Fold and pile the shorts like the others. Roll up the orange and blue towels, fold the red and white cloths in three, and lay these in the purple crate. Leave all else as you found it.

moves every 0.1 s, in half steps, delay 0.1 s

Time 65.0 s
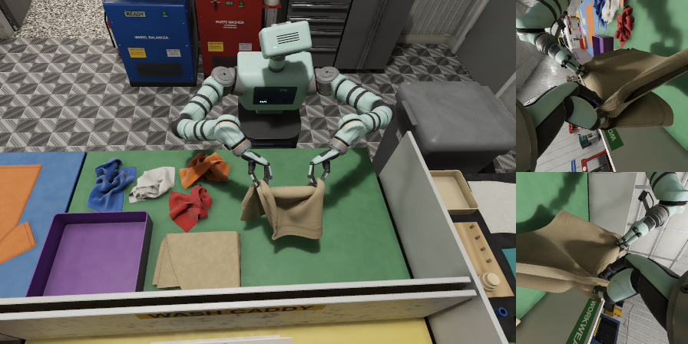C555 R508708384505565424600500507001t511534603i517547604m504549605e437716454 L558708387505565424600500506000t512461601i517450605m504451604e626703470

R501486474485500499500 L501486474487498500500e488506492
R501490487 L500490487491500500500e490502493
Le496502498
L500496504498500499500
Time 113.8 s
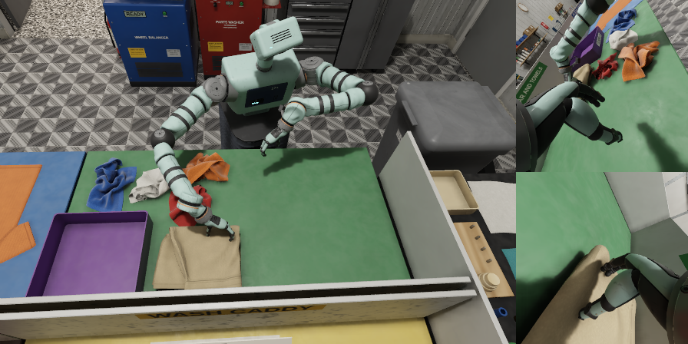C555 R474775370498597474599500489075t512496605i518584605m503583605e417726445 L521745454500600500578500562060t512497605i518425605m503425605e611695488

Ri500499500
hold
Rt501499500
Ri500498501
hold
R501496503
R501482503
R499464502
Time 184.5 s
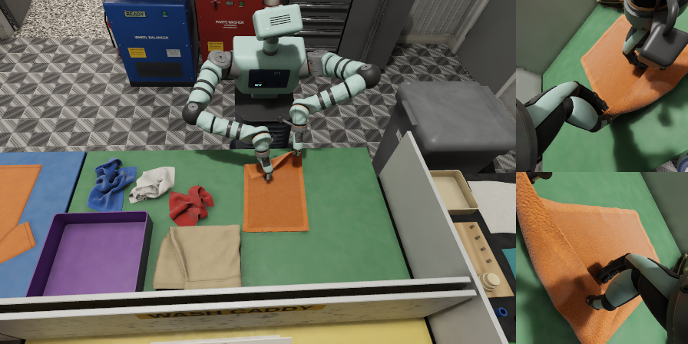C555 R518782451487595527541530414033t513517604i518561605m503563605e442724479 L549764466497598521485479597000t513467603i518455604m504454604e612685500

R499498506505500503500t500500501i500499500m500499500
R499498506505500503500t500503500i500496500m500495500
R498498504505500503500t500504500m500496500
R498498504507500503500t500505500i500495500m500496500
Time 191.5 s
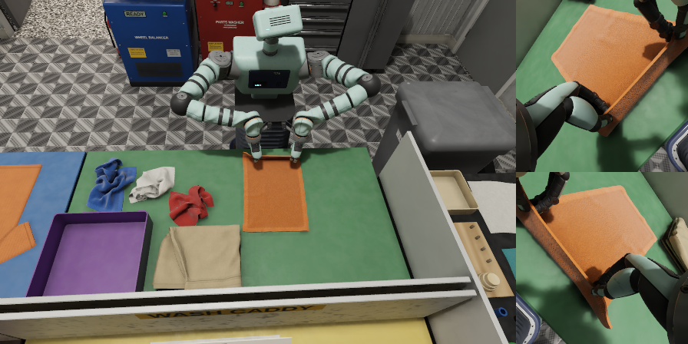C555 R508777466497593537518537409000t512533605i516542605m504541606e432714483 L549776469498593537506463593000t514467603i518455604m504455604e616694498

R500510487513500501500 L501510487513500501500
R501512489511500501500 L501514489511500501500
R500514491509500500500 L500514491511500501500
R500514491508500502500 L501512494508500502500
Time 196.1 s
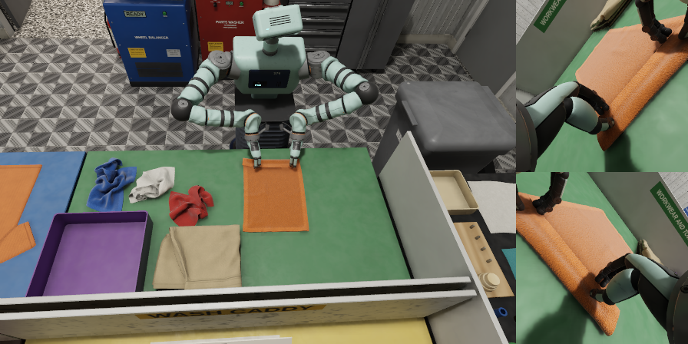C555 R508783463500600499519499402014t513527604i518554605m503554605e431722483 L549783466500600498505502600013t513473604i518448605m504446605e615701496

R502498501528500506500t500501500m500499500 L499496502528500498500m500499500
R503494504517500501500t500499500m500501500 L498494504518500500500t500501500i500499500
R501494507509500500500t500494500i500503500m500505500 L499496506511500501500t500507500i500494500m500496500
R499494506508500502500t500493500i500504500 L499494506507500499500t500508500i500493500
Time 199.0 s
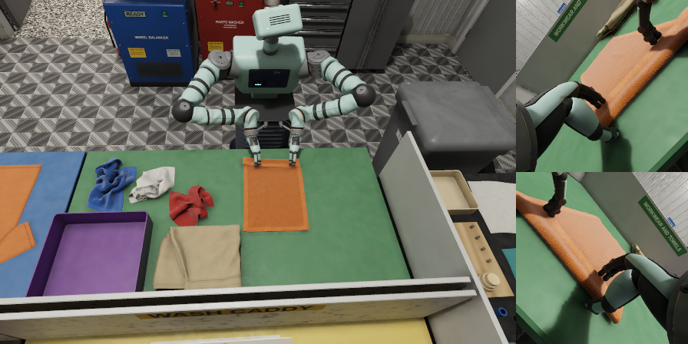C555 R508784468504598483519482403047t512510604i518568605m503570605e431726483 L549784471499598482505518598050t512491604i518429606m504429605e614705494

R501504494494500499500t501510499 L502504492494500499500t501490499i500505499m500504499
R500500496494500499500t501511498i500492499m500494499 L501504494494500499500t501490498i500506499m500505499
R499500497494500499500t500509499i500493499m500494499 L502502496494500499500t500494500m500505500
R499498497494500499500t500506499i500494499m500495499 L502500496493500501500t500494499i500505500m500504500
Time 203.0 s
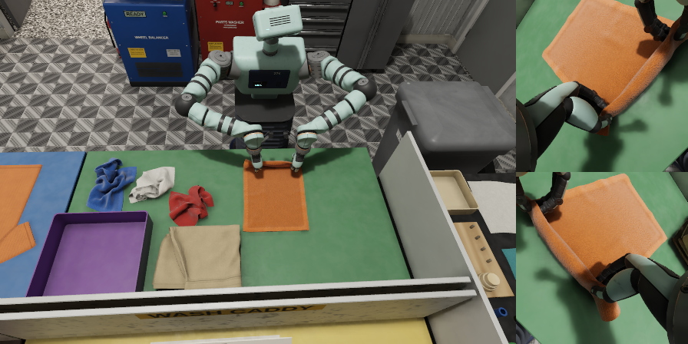C555 R509776457496585552518552416004t514532604i518548605m503549605e437714481 L550776459496585552507448585006t514467602i518450603m504447604e612698495

L499500497509500500500
R500498500
hold
hold
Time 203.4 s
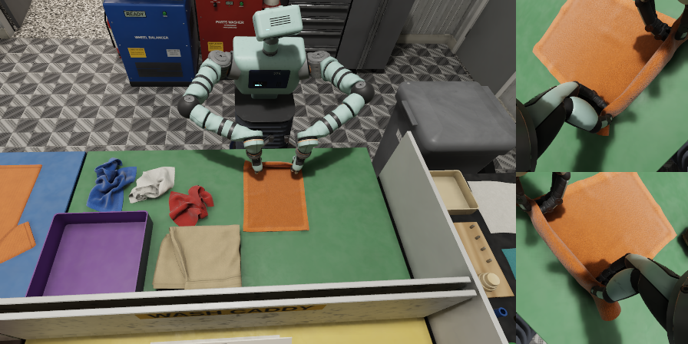C555 R509776455496581558518558421003t514532604i517548605m504548604e439715480 L550776458496581559507442581006t514467602i518450603m504447604e610699494

R498502499502500501500 L501500498502500501500
R499506493504500500500 L501506494504500502500
R501508489506500501500 L500508491506500501500
R501508489506500501500 L501510489506500501500
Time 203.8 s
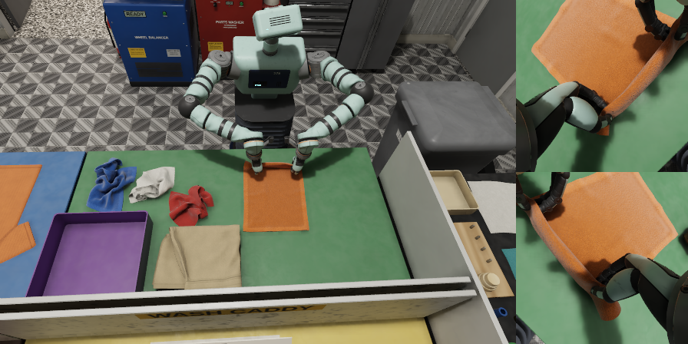C555 R509777455496580560518559421003t514532604i517548605m504548604e440716480 L550777457495580560507441580006t514467602i518450603m504447604e609700493

R501508487506502501500 L501508487506500501500
R501508487506500501500 L501506485506500501500
R499506484506500501500 L501506485506500501500
R500504482504500500500 L501506483504500500500
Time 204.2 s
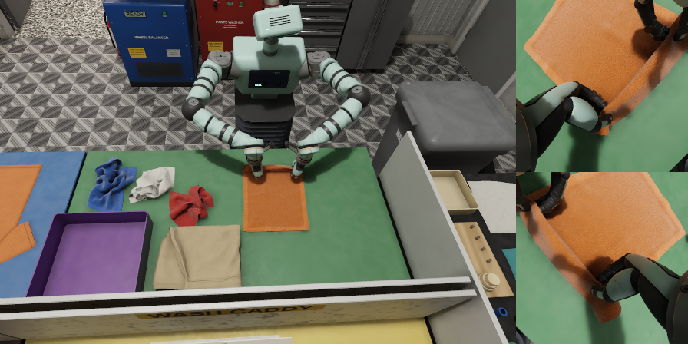C555 R509779452495577564517564425003t514532604i517548605m504548604e443718479 L550779454495577564507436577006t514467602i518450603m504447604e607704491

R501504478504500500500 L501504478505500498500
R501502478504500500500 L501502478504500500500
R500500480504500500500 L502502481504500500500
R501500483504500500500 L501500483504500500500
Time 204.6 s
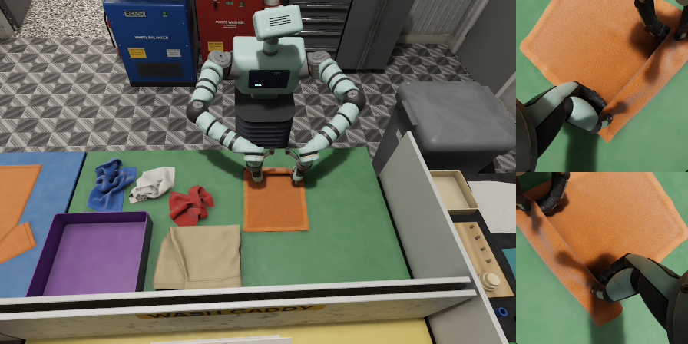C555 R510781447495574567517567428003t514532604i517548605m504548604e447720478 L550780449495574567507433574006t514467602i518450603m504447604e603707489

R501500485 L501498485
R501500487502500501500 L501498485502500501500
R501498487502500501500 L499498488
R501498489502500501500 L502498492503500499500
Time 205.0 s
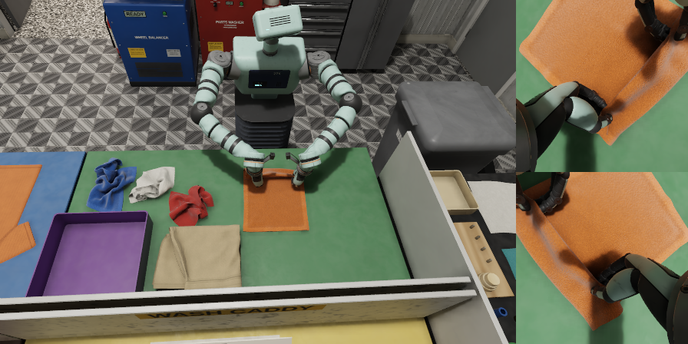C555 R510781443495572569517569430003t514532604i517548605m504548604e452721477 L551781445495572570508431572006t514467602i518450603m504447604e599710488

R500496496 L502498496
L500498500
hold
hold
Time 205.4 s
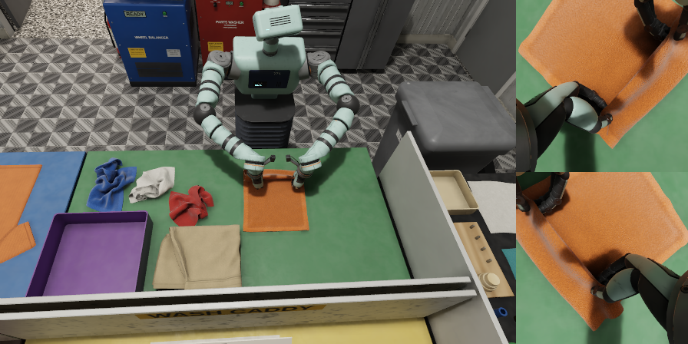C555 R510781441495571570517570430003t514532604i517548605m504548604e454722477 L551781444495571571507430571006t514467602i518450603m504447604e598711487

hold
R498492508498500499500 L501492507497500501500
R499484513 L500484513496500500500
R498480514496500500500 L499480515494500499500
R499480517494500499500 L499480517494500499500
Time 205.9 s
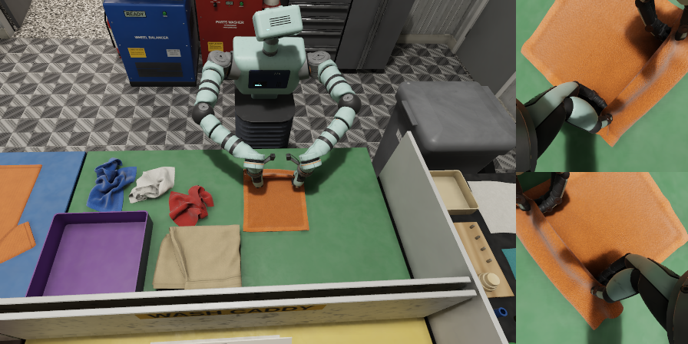C555 R510780442495572569517569430003t514532604i517548605m504548604e452721477 L551780445495572569507431572006t514467602i518450603m504447604e599710488

R498480519494500499500 L498480519494500499500
R499482522494500499500 L499482522494500499500
R498488523494500499500 L500488524494500499500e512482508
R497492525492500498500 L499492526494500499500
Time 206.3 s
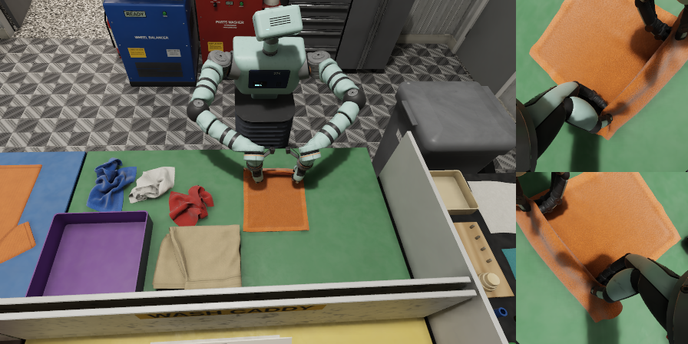C555 R510777445496575566517565426003t514532604i517548605m504548604e447717478 L551776448496576565507435576006t514467602i518450603m504447604e603705490

R497494530491500500500 L498494528493500501500
R498496532491500500500 L499496530491500500500
R498496532492500498500 L498496532491500500500
R497496534492500498500 L497496534492500498500
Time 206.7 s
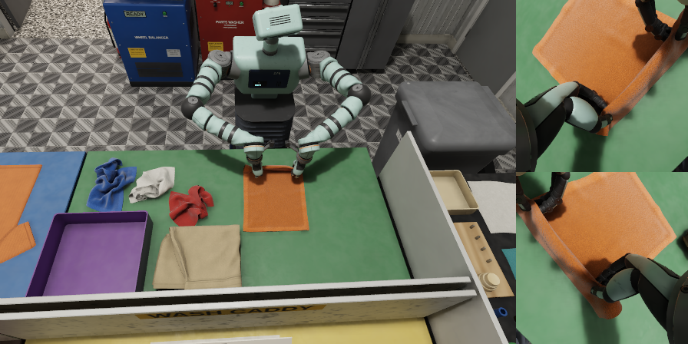C555 R509776451496580560518560422003t514532604i517548605m504548604e442715479 L550776454496579561507440580006t514467602i518450603m504447604e607701492

R497498534491500500500 L497496534492500498500
R497500534491500500500i500494498 L497498534491500500500
R498506532492500498500 L499506535491500500500
R498512532494500499500 L499514535492500498500
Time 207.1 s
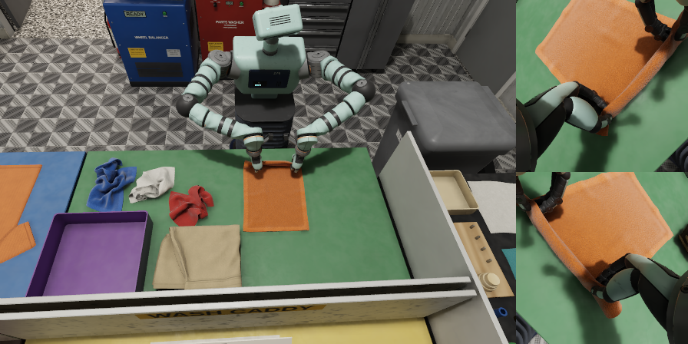C555 R509776458496584554518554418003t514532604i517548605m504548604e437714481 L550776460496584555507445584006t514467602i518449603m504447604e611698495

R499514522 L499514522
R499512511 L500512509
R499510497506500501500 L501510498506500501500
R501506489513500501500 L500506491513500501500
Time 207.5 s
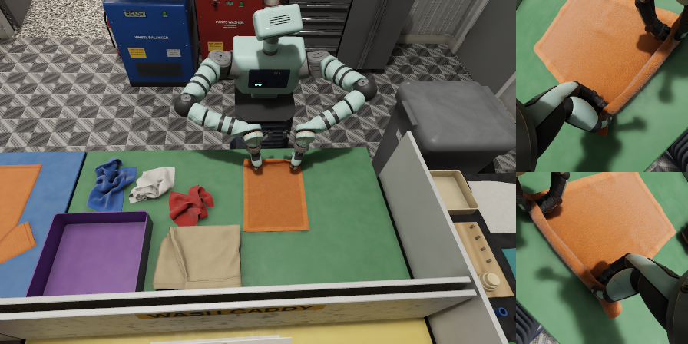C555 R509780462497585552518552416003t514532604i517548605m504548604e435715481 L550779465496586552506449586006t514467602i518449603m504447604e612698495

R501504487513500501500 L501504485515500501500
R500502487513500501500 L501502485513500501500
R501500485513500500500 L501500487511500501500
R502498486512500499500 L501498487511500501500
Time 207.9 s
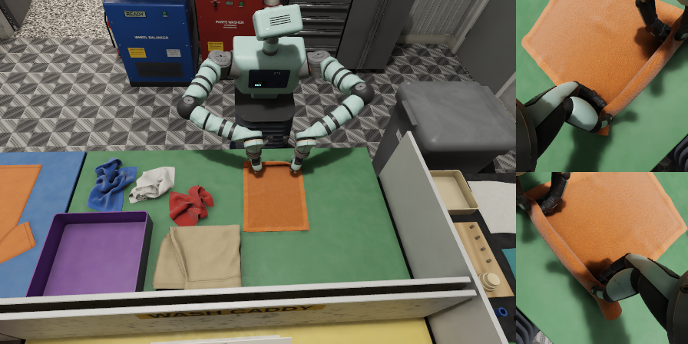C555 R509781460496580560517560422003t514532604i517548605m504548604e438717480 L550781462496580560507440580006t514467602i518450603m504447604e610701493

R501498487509500500500 L500500487511500501500
R500500487508500502500 L501500485509500500500
R499500488508500502500 L501498487508500502500
R501498489506500501500 L500498491506500501500
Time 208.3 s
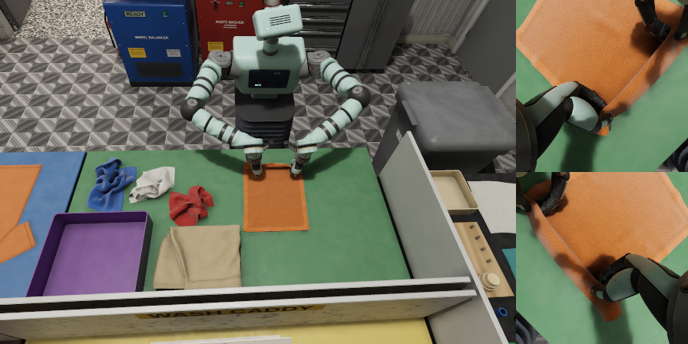C555 R509781456495575567517566427003t514532604i517548605m504548604e442719479 L550781459495574567507434575006t514467602i518450603m504447604e607704491

L500498496
hold
R499496502500500500500 L499496502500500500500
hold
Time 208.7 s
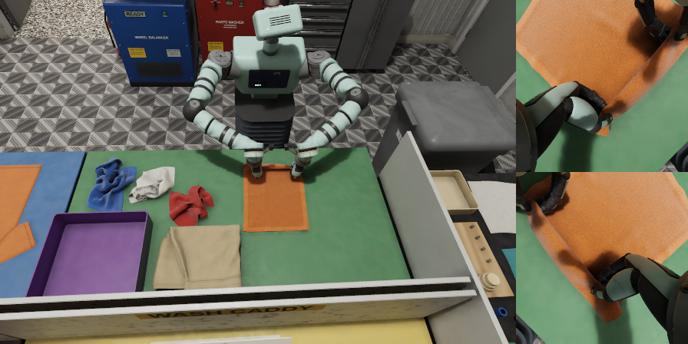C555 R509782455495572569517568429003t514532604i517548605m504548604e443719479 L550781457495572569507432573006t514467602i518450603m504448604e606705491

hold
R500496500490498502500t500508497i500495498 L500498500491502496500
R500496500480498506500t500507498 L500496500482504491500
R502496501477498507500t500505498i500497499m500499500 L499494502476504489500
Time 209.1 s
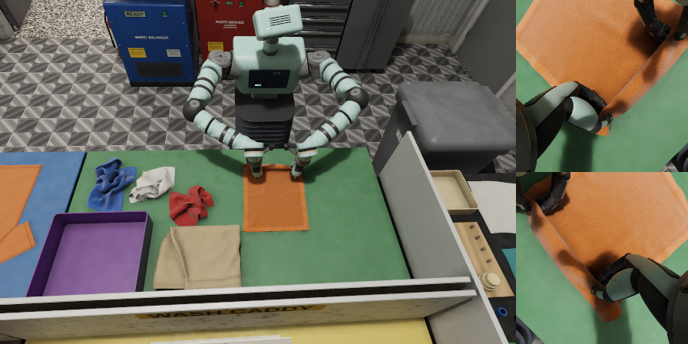C555 R509782454494574567517567427003t514532604i517548605m504548604e443719479 L550782457496574567507433574006t514467602i518450603m504448604e606705491

R502496501477496507500t499500500i500501500m499501501 L500496500476502491500e493478501
R501496498477498502500t499496501i500502501m499502501 L499496497478502496500
R500496496477500498500t499495501i500503501m500503501 L500496496478502499500
R500496496478500496500t499495500i500503500 L500496496478500501500
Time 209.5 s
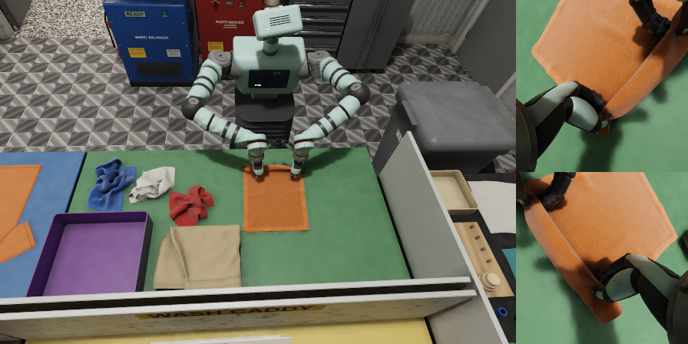C555 R509782453490585552516553417006t513531604i518550605m503550605e442716479 L550781456503585553505447584006t514467602i518449604m504447604e606700492

R499496497479500497500 L502498496479498501500t500497500
R497496496478500496500m500502500 L502496496475500501500m500501500
R500496496474500494500t500498500i500502500m500502500 L502496496471500502500i500502500
R502496496474500494500i500502500m500502500 L501496498472500502500t499500500i500501500
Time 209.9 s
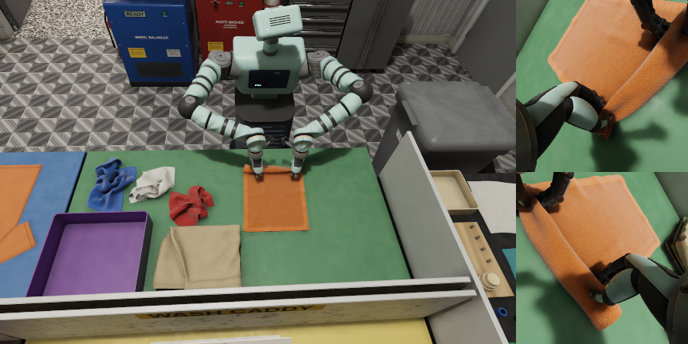C555 R509782451493592537517538409014t513526604i518552605m504552606e438716480 L550782454502593538505462592006t514466602i518449604m504447604e608698493

R500496496474500494500t500498500i500503500m500503500 L502498496475500501500t499507502i500498501m500498501
R500498496478500496500t500498500 L500498496478500501500t499510502i500496501m500497501
R500498496479500497500t500498500i500502500m500502500 L500498496479500501500t499510502i500495501
R498498495481500498500t500497500i500502500m500502500 L501498494482500500500t500508501i500496501m500497501
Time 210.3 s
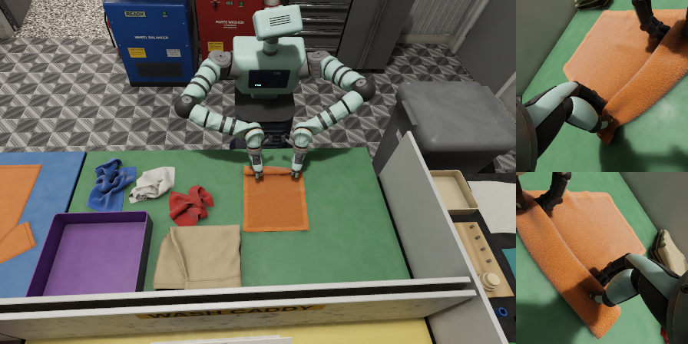C555 R510782449497598519519519404019t513524604i518555605m504555606e435717481 L550782452501598519505481598013t513471604i518447605m504446605e611697495

R500498496484500497500 L500498496484500501500m500498500
R501498498490500498500 Li500499500
hold
hold
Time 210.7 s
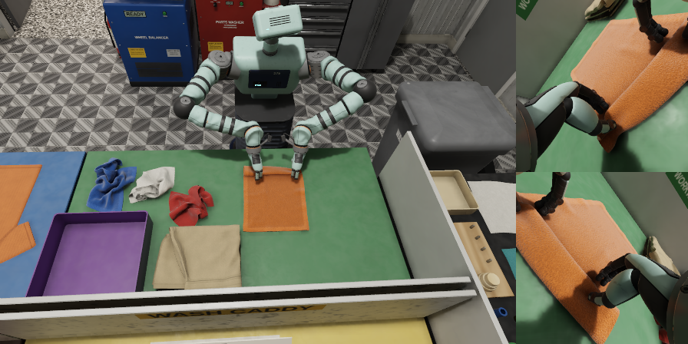C555 R510782448499600508519508402023t512521604i518557605m504557606e434718482 L550782450500600508505492600023t513479605i518443606m504443605e612699495

hold
R499494502510500502500t500499500i500501500m500501500 L500496500509500500500t500501500i500499500m500499500
R500492500518500504500t500498500i500502500m500502500 L500492500519500498500t499502500i500498500m500498500
R501492498522500504500 L500492500521500497500t499503500i500498500m500498500
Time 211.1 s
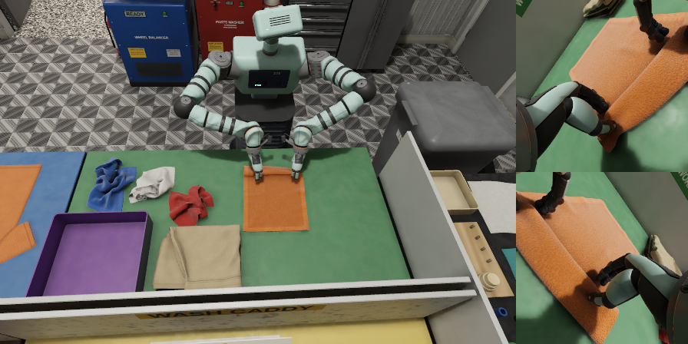C555 R510782448498599513519513403024t512521604i518558605m504558606e434718482 L550782450500599513505487599024t513479605i518442605m504442605e612698495

R500492500522500504500t500498500i500502500m500502500 L500492500523500498500t500502500i500498500m500498500
R500490500526500506500t500497500i500503500m500503500 L500490500527500499500t500503500i500497500m500497500
R502488501531500506500i500502500 L498488499529500498500t500501500
R500490504516500503500t501495500i500504500m500505500 L498492504516500499500t500504500i500496500m500496500
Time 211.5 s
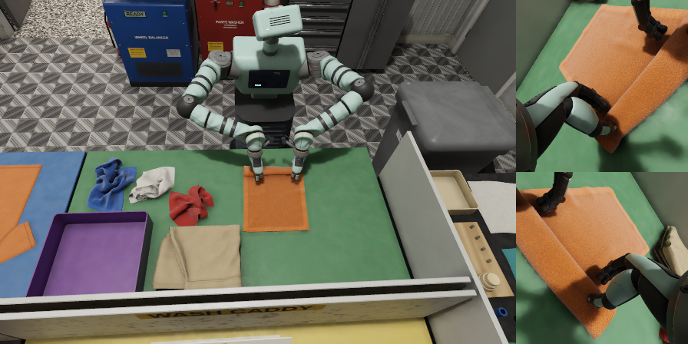C555 R510780448494595531518532407030t512518604i518561605m504561606e438716480 L550780450502595532505468595030t512482605i518439605m504439605e609697494

R500494509498500499500t501498500i500502500m500502500 L498494508497500501500t500502500i500498500m500498500e496494500
R499496511490500498500t500495500i500505500m500505500 L499494511490500502500t500506500i500495500m500495500
R499496511490500498500t500498500i500502500m500502500 L499496511491500500500t500502500i500498500m500498500
R498498508492500498500t500494500i500506500m500506500 L499498511491500500500t500506500i500494500m500494500
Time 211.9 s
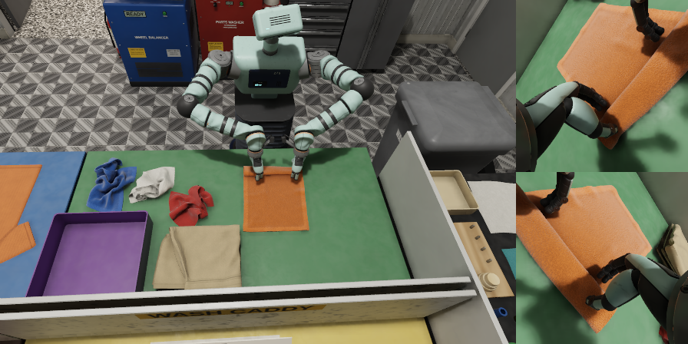C555 R510780449494595532518532407038t513514604i518565605m503565606e438714480 L550779452501595532505468595038t512486605i518435605m504435605e608695494

R498498508492500498500t500498500i500502500m500501500 L500498509493500501500t500502500i500498500m500499500
R498498508494500499500t500494500i500506500m500506500 L500498509493500501500t500506500i500494500m500494500
R498496508494500499500t500498500i500502500m500502500 L500498509494500499500t501502500i500498500m500498500
R500496509494500499500t500493500i500506500m500507500 L500496509496500500500t501507500i500494500m500493500
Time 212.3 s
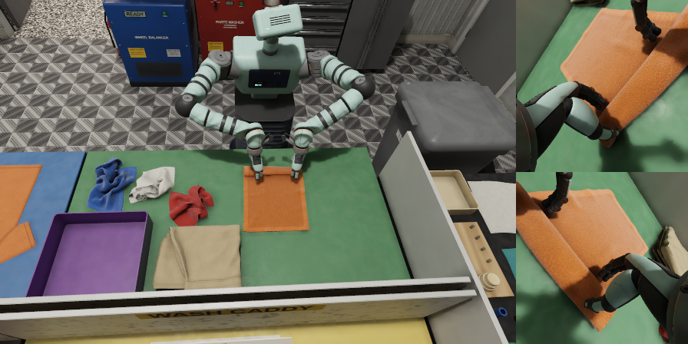C555 R509780450495596527518527405048t513509604i518570605m503570606e437714481 L550780453501596527505473596048t512491605i518430606m503430605e609694495

R500498509494500499500t500498500i500502500m500501500 L500496509494500499500t500502500i500498500m500498500
R498500510489500499500t500494500i500506500m500506500 L500500509489500499500t500506500i500494500m500494500
R498502510486500498500t500497500i500502500m500502500 L500502509486500502500t500503500i500497500m500497500
R499504511484500497500t500494500i500506500m500506500 L499504511484500501500t500506500i500494500m500494500
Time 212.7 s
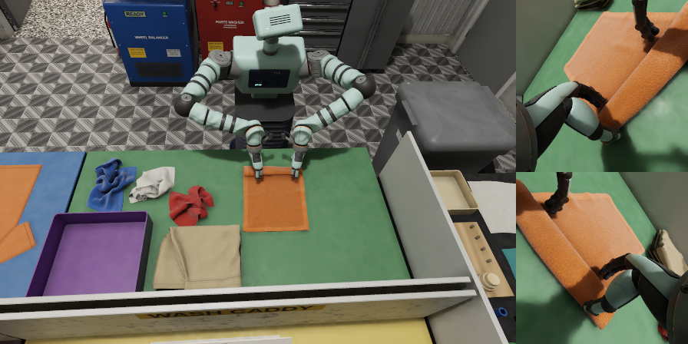C555 R509780452496598520518520404058t512504605i518575606m503575606e435715481 L550780454501598520505480598058t513496605i518425606m503425605e610694495

R499502511484500497500t500497500i500502500m500502500 L499504513484500501500i500497500m500497500
R499502511486500498500t500494500i500505500m500505500 L499504511484500501500t500505500i500495500m500495500
R500504509486500498500t500497500 L500504509485500499500i500497500m500497500
R500506509484500497500e496508500 L500504509484500501500
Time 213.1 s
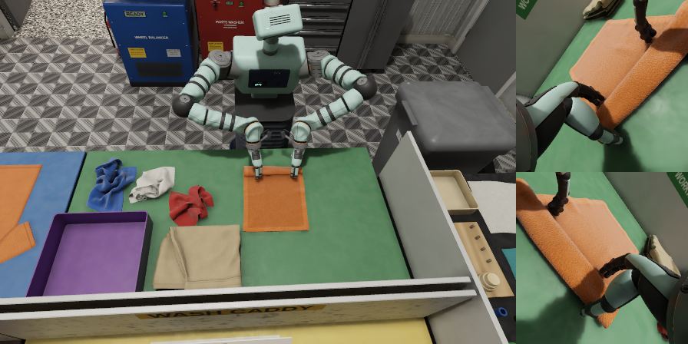C555 R509781453498600508519508402068t512499605i518580606m503579606e433716482 L550781456500600508505492600069t513501605i518420606m503420605e612696496

R499508506482500496500 L499508506481500502500t500501500i499499500e500516496
R499508506479500497500 L499508506479500501500t500496500i499502500m500502500
R497506505479500497500t500502500i500498500m500498500 L499506506479500501500t500499500i500501500
R500504504486500498500i500499500m500500499 L500504504487500500500t500499500i500502500m500500499
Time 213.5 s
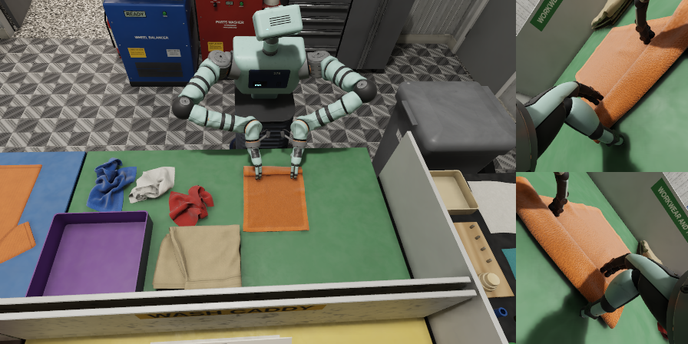C555 R509784454501600494519494402070t512498605i518581606m503581606e432719482 L550783456499600494505506600068t513501605i517420606m503420605e612699495

R501500503t500506501i500497501m500499500 L501500503494500499500t500497500i500502500m500501500
R499498502498500499500t500504500i500497500m500496500 L502498501496500500500t500500499i500501500m500502500
R499496502498500499500m500495500 Lt500497500i500503500m500505501
R500498500496500498500 L499498502497500501500t500496500i500503500m500505500
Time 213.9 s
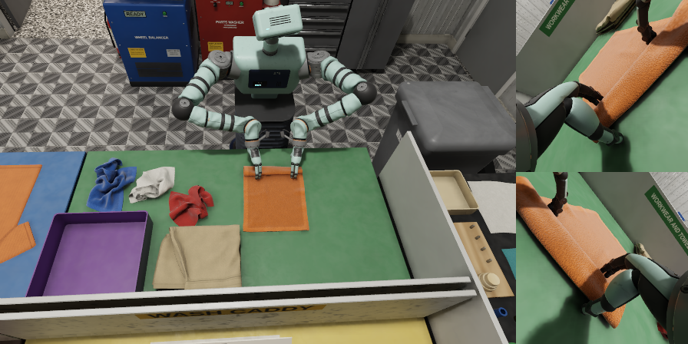C555 R509784454502599489519489402062t513503605i518577606m503578606e432721483 L550784456499599488505512599066t513500604i518421606m503422605e613701495

R500498500t500503500i500497500m500495500 Lt500495500i500506500m500505500
R499498502496500500500t500504500m500495500 L500498500496500500500i500503500m500505500
Ri500494500m500495500 Lt500495500i500505500m500505500
R500498500496500500500t500504500i500492500m500495500 L500498500496500500500t500495500m500505500
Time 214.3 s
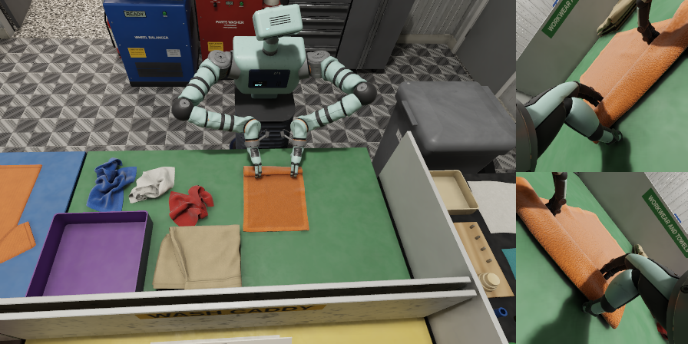C555 R509784454503599486519486403056t513505605i518574606m503572605e432722483 L550784456499599486505514599056t513496604i518426606m503428605e613702495

Rt500506500i500495500m500495500 L500498500496500500500t500492500i500506500m500505500
R500498500495500497500t500509500i500496500m500495500 L499498502494500499500t500495500i500504500m500505500
R499498502495500497500t500506500i500495500m500495500 L499500502494500499500t500493500i500504500m500505500
R499500502494500499500t500504500i500495500m500495500 L500500500494500499500i500505500m500505500
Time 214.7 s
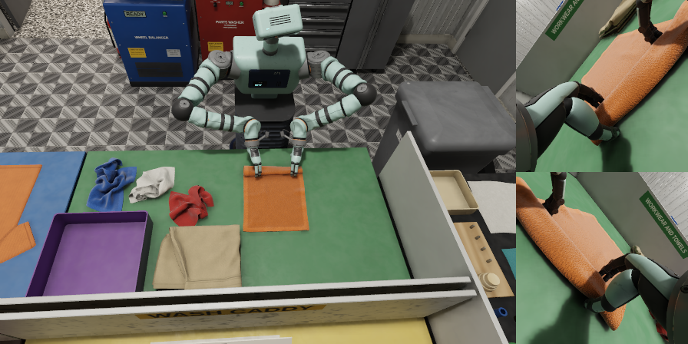C555 R509784453504599483518483403043t513511605i518567606m503566606e432722483 L550784456499598483506517598045t513491604i517432606m503434605e613703495

R500500500494500499500t500504500i500495500m500496500 L502500501493500501500i500505500m500504500
Rt500504500 Lt500496500i500505500
R500500500t500505500 Lt500496500
Rt500501500i500497500m500499500 Lt499500500
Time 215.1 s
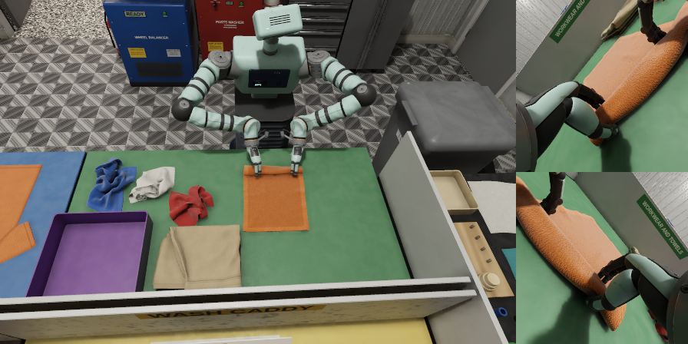C555 R509784453504598481519480404035t512514605i518562606m503561605e431723483 L550784456498598480505520598035t513486604i517438606m504439605e614704495

Rt501505499i500494499m500497499 Lt500496499i500504499m500503499
Rt501510498i500491498m500495499 Lt500491499i500507499m500504499
Rt501508498 Lt501489498i500508498m500505499
Rt500504500i500497500
